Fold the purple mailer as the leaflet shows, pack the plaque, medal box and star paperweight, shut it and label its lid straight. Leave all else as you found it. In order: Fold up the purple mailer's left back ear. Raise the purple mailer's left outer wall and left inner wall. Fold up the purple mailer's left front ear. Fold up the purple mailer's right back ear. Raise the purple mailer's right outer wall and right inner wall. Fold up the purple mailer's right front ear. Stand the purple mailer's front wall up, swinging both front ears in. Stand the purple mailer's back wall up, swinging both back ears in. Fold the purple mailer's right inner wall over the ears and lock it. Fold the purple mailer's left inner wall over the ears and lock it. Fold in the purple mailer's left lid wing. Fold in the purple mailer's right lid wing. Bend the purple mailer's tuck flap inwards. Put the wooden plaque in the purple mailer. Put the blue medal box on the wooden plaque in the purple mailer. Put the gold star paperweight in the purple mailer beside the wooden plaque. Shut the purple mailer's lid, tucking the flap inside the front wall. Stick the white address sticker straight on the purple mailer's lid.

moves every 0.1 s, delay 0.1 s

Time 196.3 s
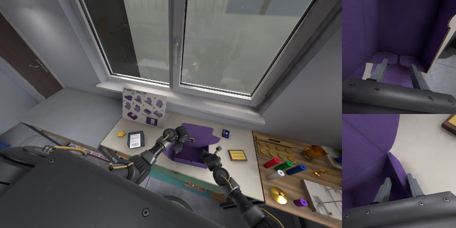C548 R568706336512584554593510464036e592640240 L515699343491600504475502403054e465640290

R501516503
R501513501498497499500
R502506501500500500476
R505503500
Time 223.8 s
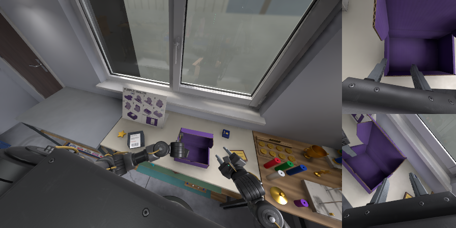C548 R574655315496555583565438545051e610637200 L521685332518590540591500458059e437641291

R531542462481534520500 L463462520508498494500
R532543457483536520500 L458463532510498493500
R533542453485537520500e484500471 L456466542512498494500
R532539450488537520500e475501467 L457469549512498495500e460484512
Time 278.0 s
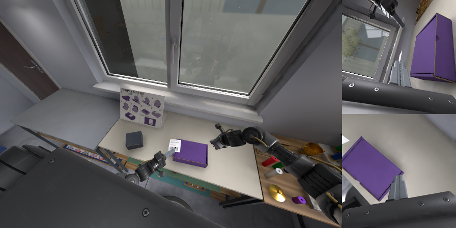C548 R571674343476590536575494566000e625602268 L512675327580504560503599488000e404635275

R489509501493497500500 L561514492500506503500
R489510501496498500500 L557519495499504503500
R492507501498499500500 L546520499
R497503501 L534518501500500502500
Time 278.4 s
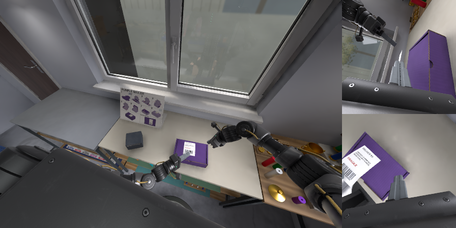C548 R566678343474593527572500569000e618601275 L538681325584507554499599488000e427643278

L518512501
L507505501
hold
L499500500
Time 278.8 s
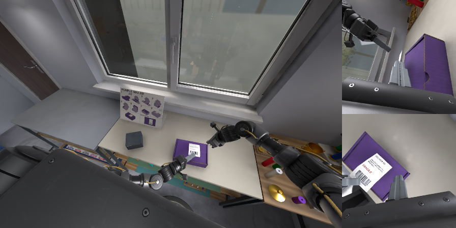C548 R566678344474593527572500569000e618601275 L542685325583508555498599488000e432644277

hold
hold
R489504502 L500508500
R475508505 L500516500500501500500
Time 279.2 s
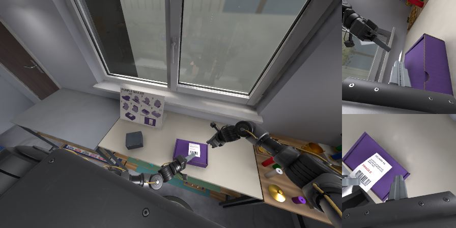C548 R565678344474593527572500569000e617601276 L542685325583508555498599488000e433644277

R461514508 L500521500
R456519509500501500500 L499520501
R460527508 L500516500
R469531506 L500511499
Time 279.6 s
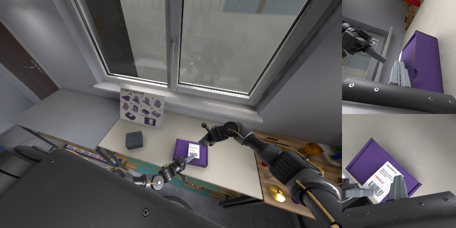C548 R550686347474593527573500569000e604606280 L543693325584508554498599488000e438645275

R483528503 L501505499
R492524501 L501502499
R499517501
R500512500
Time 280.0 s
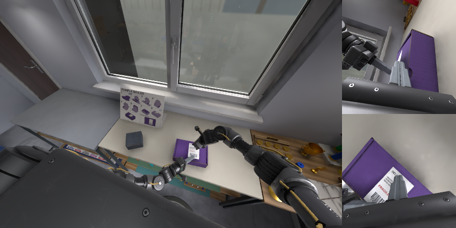C548 R545695348474593527573500569000e596610281 L543694325584508554498599488000e439645275

R500508500
R500506500
R500507500
hold
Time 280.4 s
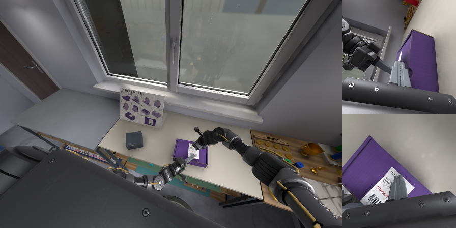C548 R546697349474593528573500569000e596610281 L543694326584508554498599488000e439645276

hold
L500499500500500500510
L499497499500500500509
L495497497
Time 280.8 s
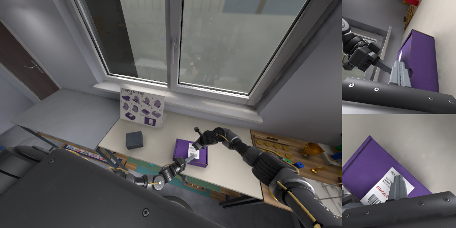C548 R546696349474593527573500569000e596610281 L543694326584508554498599489000e439645276

L489498493
L480497488
L474494485499501500540
L473493484498507501540
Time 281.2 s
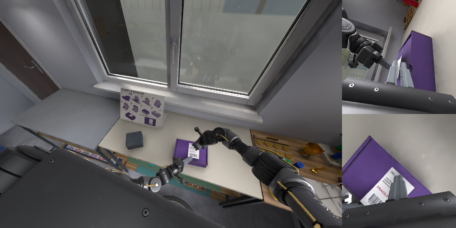C548 R546696349474593528573500569000e596610281 L538693322584509554497599488008e434645275

R499505500 L476493485496515501540
R499500500 L482494488493525502528
R499494497e506495501 L486493491491529502500
R497493487 L478486495492521501500
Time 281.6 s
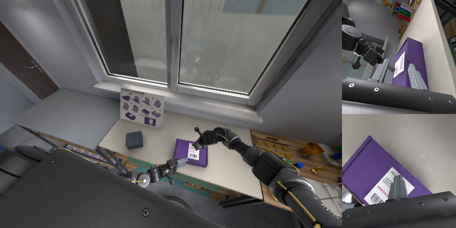C548 R545696348474593527573500569000e596610281 L529690316593513534492598483048e418640281

R496495477 L466478494495507499500e461476517
R496506478 L458472496500489498500
R498511488 L455468500506477498500
R499511498 L461472505509474498500
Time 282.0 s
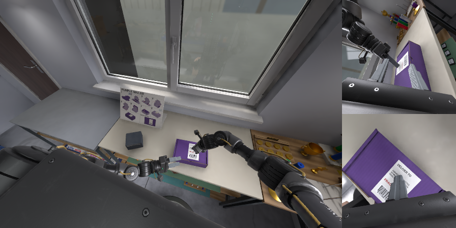C548 R544696342474593527573500569000e600611278 L516681314594514530492597479050e403631288

R499506500 L468478508510478499500
R500500500 L482488508507486500500
R499494498 L493496505503494500500
R497493487
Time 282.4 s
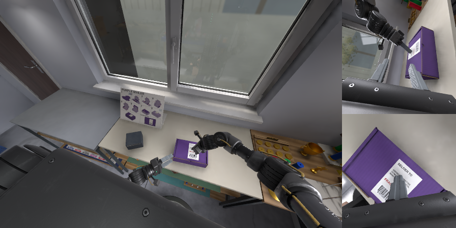C548 R544696341474593527573500569000e600612277 L505674316584509554497599488050e396631275

R494495476
R496506477
R498512489
R500512499
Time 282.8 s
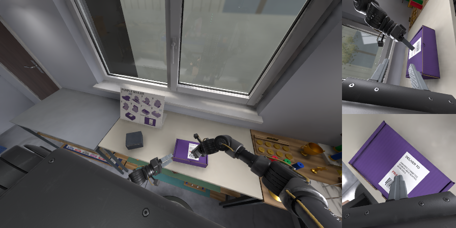C548 R543696335474593527573500569000e604614274 L505674316584509554497599488050e396631275

hold
R500500501
R499494499
R497492488
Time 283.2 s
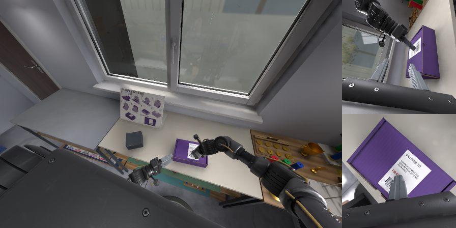C548 R543697334474593527573500569000e603615273 L506674316584509554497599488050e396631275

R495495477
R496506477
R498513489
R500512499
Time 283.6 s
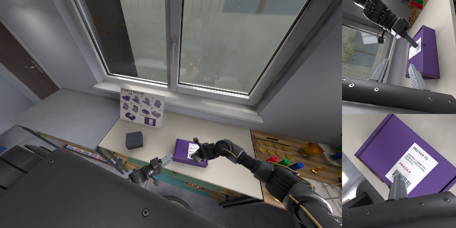C548 R541697328474593527573500569000e606617270 L505674316584509554497599488050e396631275

hold
hold
hold
hold
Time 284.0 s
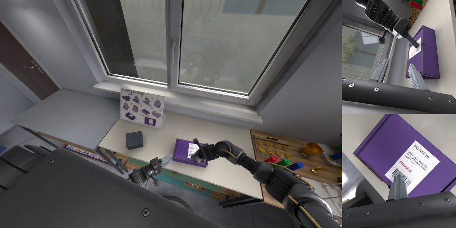C548 R541697328474593527573500569000e606617270 L506674316584509554497599488050e396631275

hold
hold
L500501503
hold
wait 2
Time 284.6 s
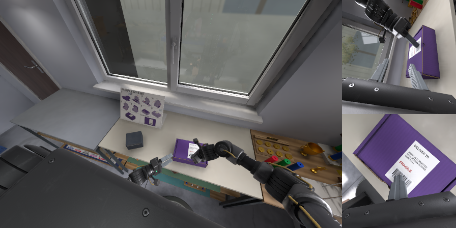C548 R541697328474593527573500569000e606617270 L505674317584509554497599488050e396631276

R501491501e505494503
R505475499500500500540
R519458494500500500540
R535454486500500500540
R547455480500500500540
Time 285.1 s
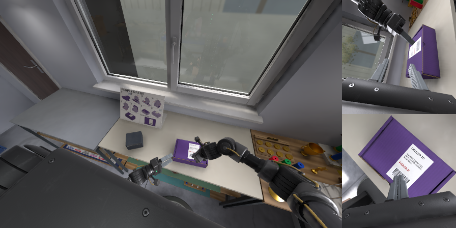C549 R546687325475593527573500569015e615611268 L506674316584509554498599488050e396631274

R550459479500500500528
R545465482e541474482
R536472486
R521484491
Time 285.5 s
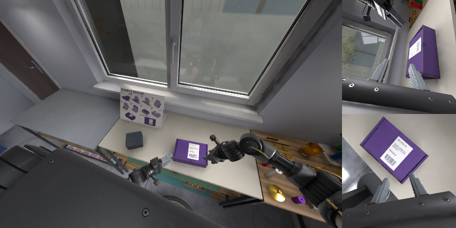C548 R563672319475593528573499568050e630602262 L505674316584509554497599488050e396631275

R509493496
hold
hold
hold
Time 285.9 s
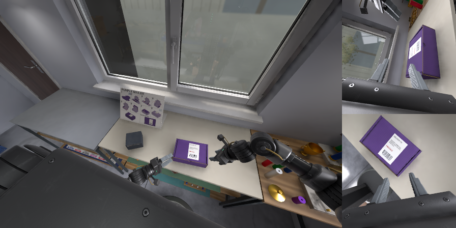C548 R567669317475593527573500568050e633601260 L505674316584509554497599488050e396631275

hold
L500500500
hold
hold
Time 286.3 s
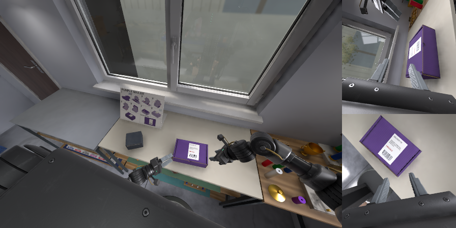C548 R567669317475593527573500568050e632601260 L505674316584509554497599488050e396631275

hold
hold
hold
hold
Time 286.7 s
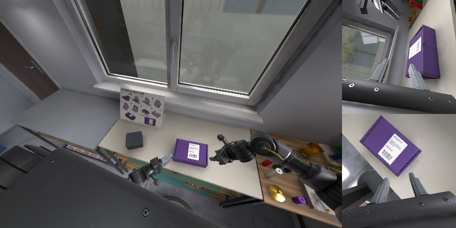C548 R567669317475593527573500568050e632601260 L505674316584509554497599488050e396631275

done
